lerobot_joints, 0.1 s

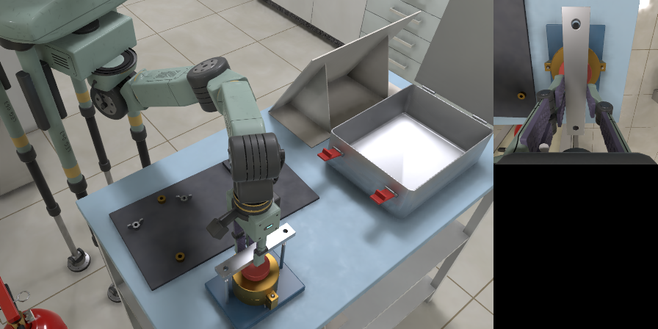R joints -5 116 89 52 70 107 62, 798 -245 158, 1 1 -100, 93 -38 0, 28. Torso joints 574. Base. Camera 1025 -643 862, -36 59 -72, 85 53 1
{"j1.pos": -5.1, "j2.pos": 116.1, "j3.pos": 89.0, "j4.pos": 52.0, "j5.pos": 70.1, "j6.pos": 106.6, "j7.pos": 62.2, "grip.pos": 23, "t1.pos": 573.5, "forward.pos": 0.0, "left.pos": 0.0, "turn_left.pos": 0.0}

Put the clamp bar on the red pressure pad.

{"j1.pos": -5.6, "j2.pos": 115.8, "j3.pos": 89.0, "j4.pos": 52.9, "j5.pos": 70.2, "j6.pos": 106.1, "j7.pos": 61.8, "grip.pos": 14, "t1.pos": 573.7, "forward.pos": 0.0, "left.pos": 0.0, "turn_left.pos": 0.0}
